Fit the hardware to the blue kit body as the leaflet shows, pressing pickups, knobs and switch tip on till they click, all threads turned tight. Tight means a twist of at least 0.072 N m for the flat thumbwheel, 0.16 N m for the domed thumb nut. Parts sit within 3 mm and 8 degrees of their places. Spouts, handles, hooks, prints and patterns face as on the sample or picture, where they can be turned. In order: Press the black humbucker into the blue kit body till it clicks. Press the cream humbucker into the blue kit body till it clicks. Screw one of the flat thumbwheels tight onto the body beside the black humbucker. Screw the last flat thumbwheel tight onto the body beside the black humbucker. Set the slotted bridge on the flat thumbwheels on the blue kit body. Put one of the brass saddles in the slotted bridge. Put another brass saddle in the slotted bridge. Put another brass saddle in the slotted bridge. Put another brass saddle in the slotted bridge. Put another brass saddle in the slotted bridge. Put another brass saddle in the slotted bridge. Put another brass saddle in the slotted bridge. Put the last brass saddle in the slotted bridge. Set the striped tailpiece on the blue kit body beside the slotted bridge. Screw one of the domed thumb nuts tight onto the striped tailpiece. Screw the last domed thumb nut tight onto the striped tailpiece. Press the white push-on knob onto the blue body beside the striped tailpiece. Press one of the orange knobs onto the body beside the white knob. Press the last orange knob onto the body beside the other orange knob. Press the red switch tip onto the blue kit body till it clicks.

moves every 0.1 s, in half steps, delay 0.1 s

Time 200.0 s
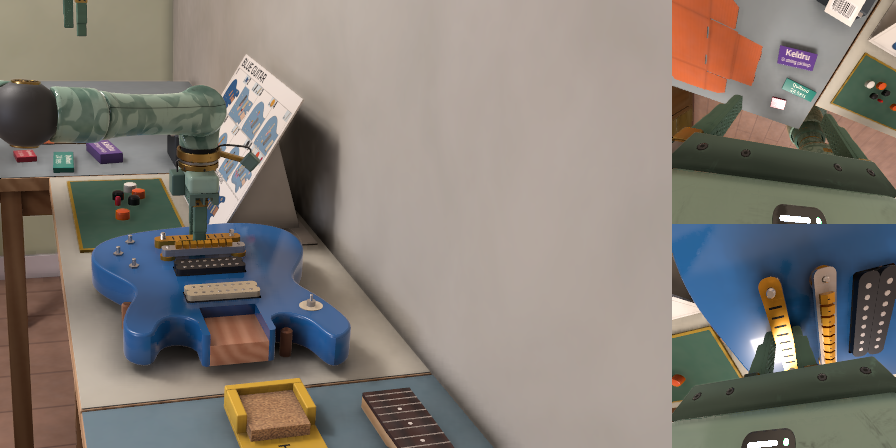C520 R452643612501600501531501405033e399582562 L359589780499600499546500411110e289552787

R500498500
hold
hold
hold
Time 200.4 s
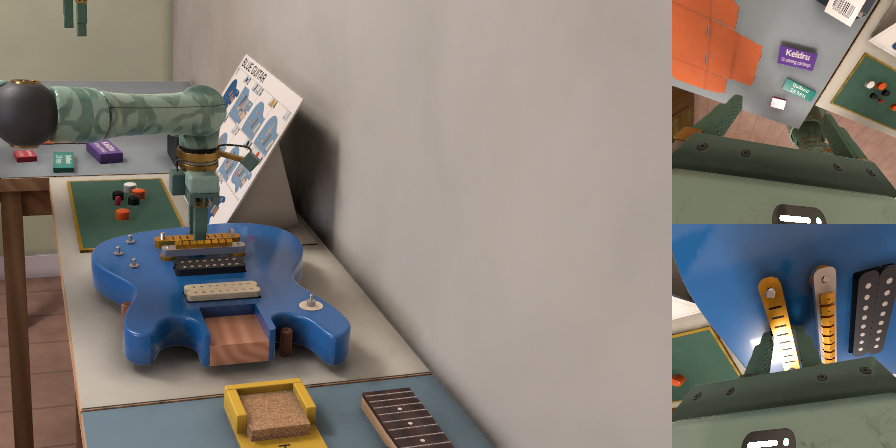C520 R452643612501600501531501405031e399581562 L359589780499600499546500411110e289552787

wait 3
R498486500e502488502
R498472504
R487462525500494500500
R472466551500488500503
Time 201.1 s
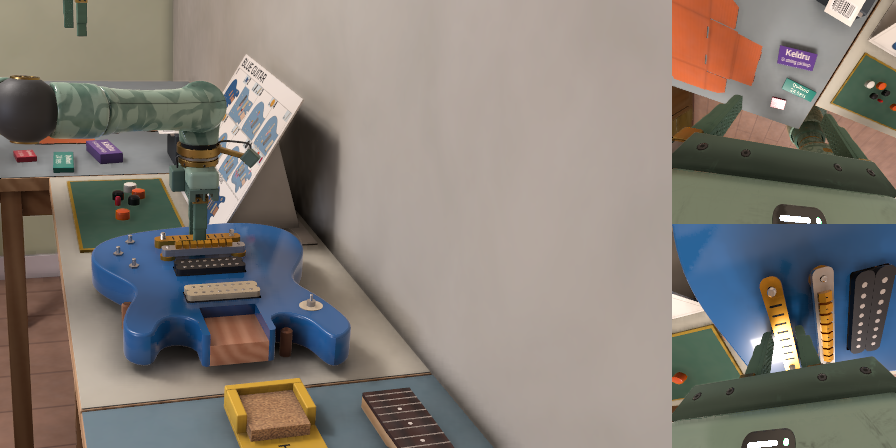C520 R452641612501600501531501405031e398580562 L359589780499600499546500411110e289552787

R456478586500480500500
R443494608500474500500
R438506618500472500500
R438510620500474500500
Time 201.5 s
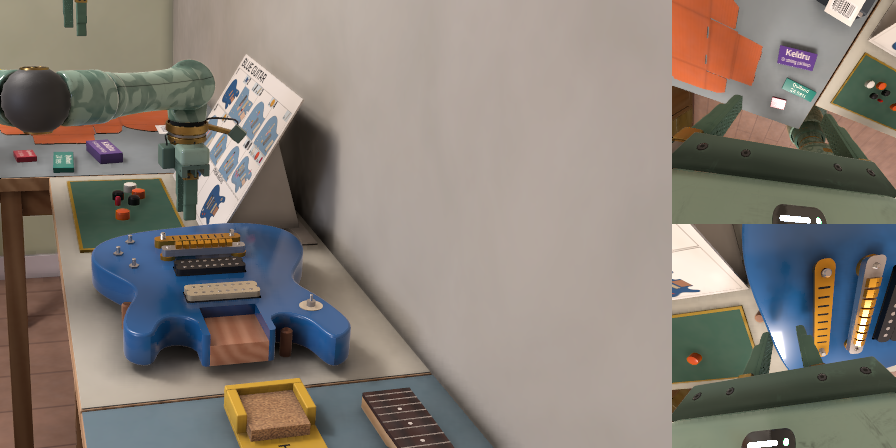C520 R442637631501600501545500411034e404577570 L359589780499600499546500411110e289552787

R438512620500474502500
R438512622500472500500e538488589
R438512620502472500500e534494592
R438510620502472500500e529498598
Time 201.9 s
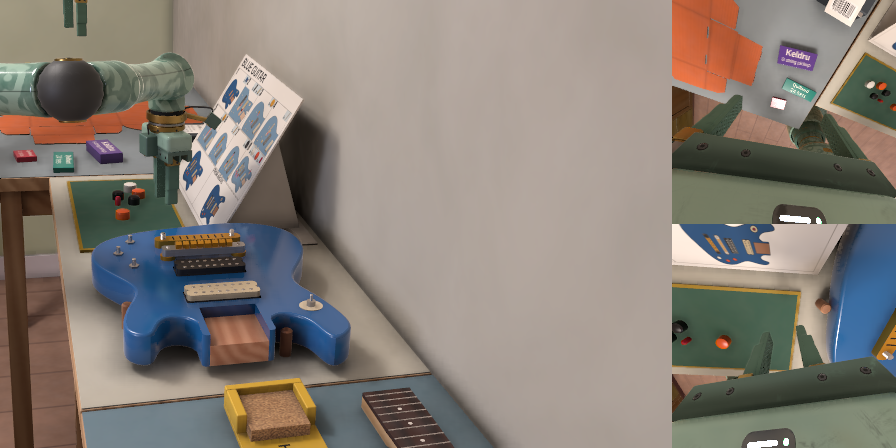C520 R431639652501600500560500420034e410576583 L359589780499600499546500411110e289552787

R438512620502474502500
R440512620500474500500
R443514616500474500500
R446520607502474500500
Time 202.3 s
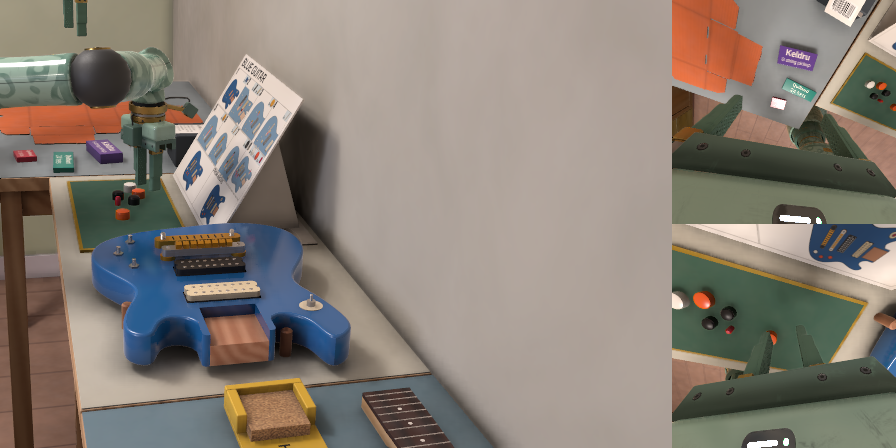C520 R418641677500600500574500433034e415576605 L359589780499600499546500411110e289552787

R456528584502480500500
R471536557502484500500
R487532529502490500500
R495524509
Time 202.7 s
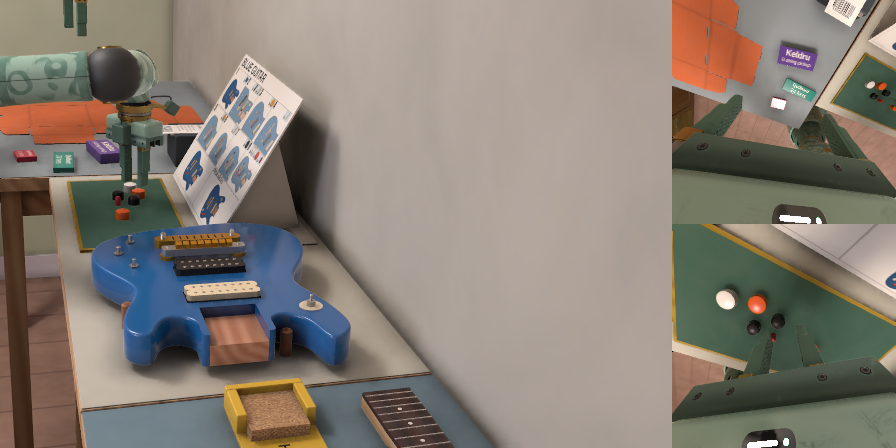C520 R408648696500600500584500446034e415580624 L359589780499600499546500411110e289552787

hold
hold
hold
hold
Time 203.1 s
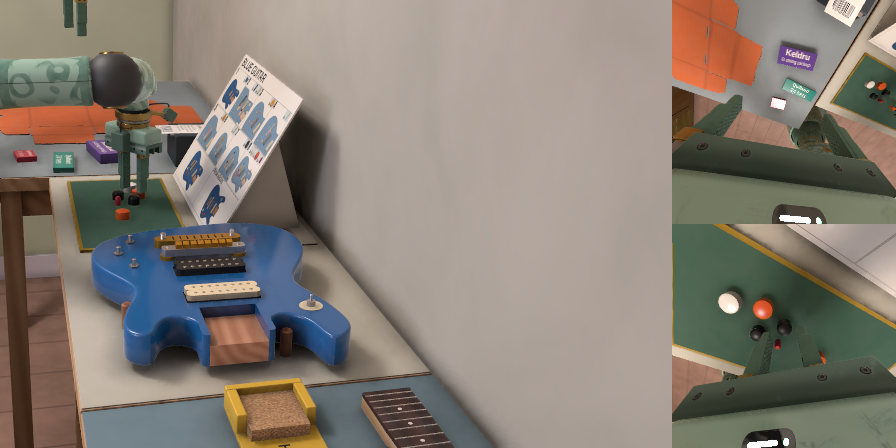C520 R408650696500600501584501446034e415581624 L359589780499600499546500411110e289552787

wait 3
R500508500
R500518500
R498526500500498500500
R498526500
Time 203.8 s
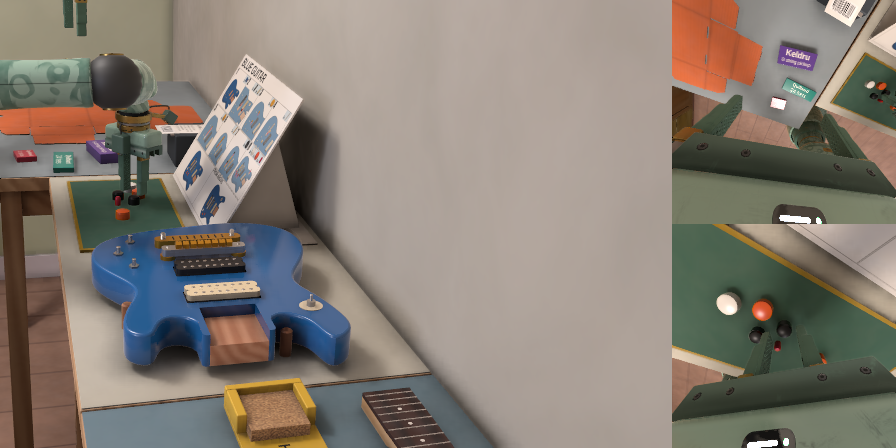C520 R408652696500600501584501446034e415582625 L359589780499600499546500411110e289552787

R498520498
R500512498
hold
R500502500
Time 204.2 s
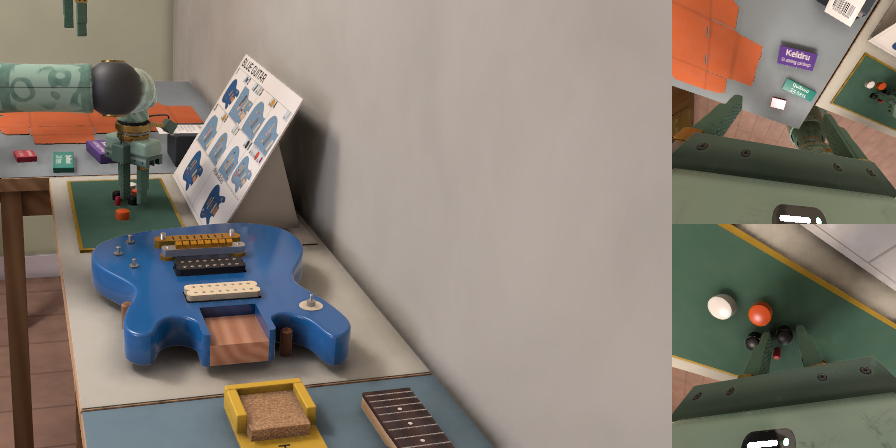C520 R408657696500600501585501447034e415585625 L359589780499600499546500411110e289552787

R498500500500500500484
hold
hold
hold
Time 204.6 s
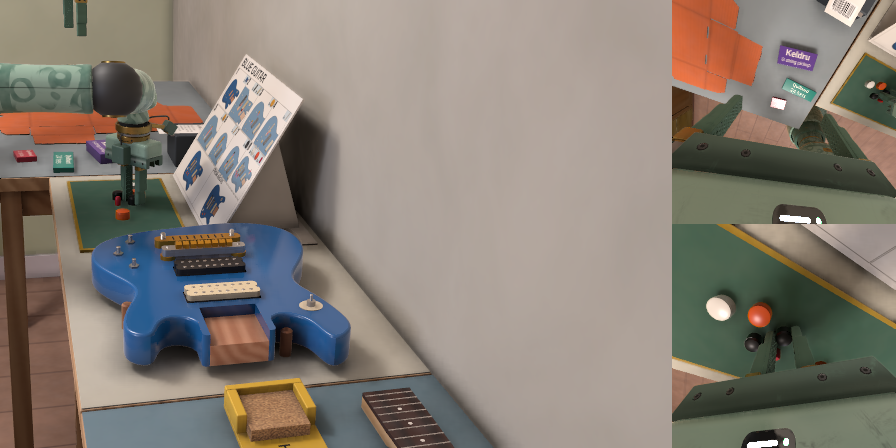C520 R408657696500600501585501447023e415585625 L359589780499600499546500411110e289552787

R500498500500500498494
hold
R500500500500500500500
hold
hold
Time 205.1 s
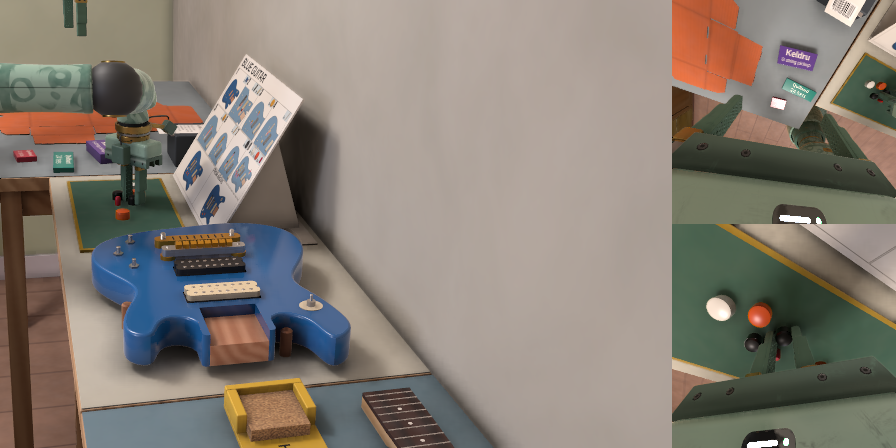C520 R408657696500600501585500447022e415585625 L359589780499600499546500411110e289552787

hold
hold
R498500498
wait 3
R500488498
R500474496500498500500
R512460483500486500500
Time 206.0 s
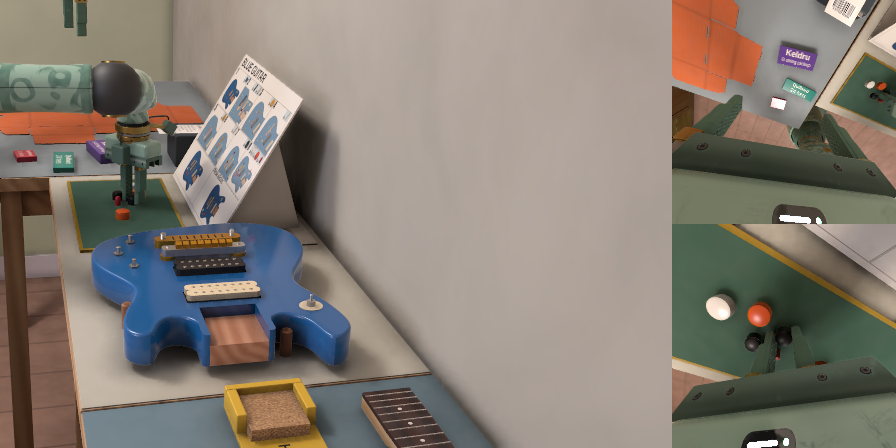C520 R408656696500600500585500447022e415585625 L359589780499600499546500411110e289552787

R524452464500470500500
R544454435500452500500
R558462412500440500500
R568468401500434500500
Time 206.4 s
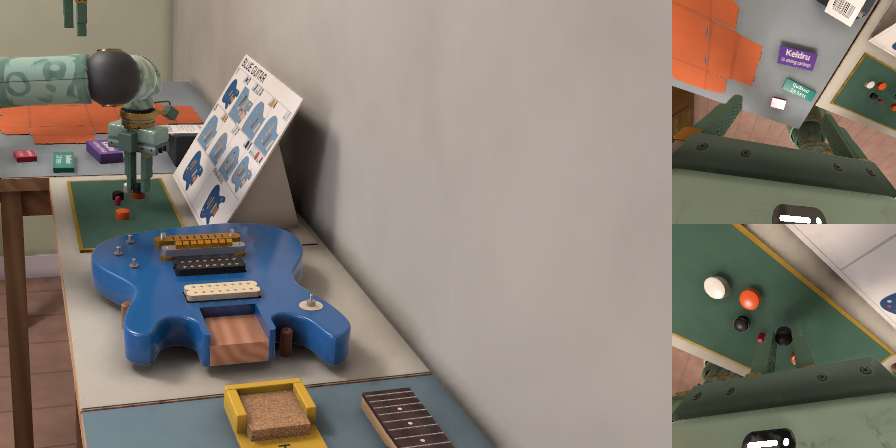C520 R415647686500600501595500470022e415577612 L359589780499600499546499411110e289552787

R570472399498432500500
R570474401498432500500
R570476401498432500500
R570476399500432500500
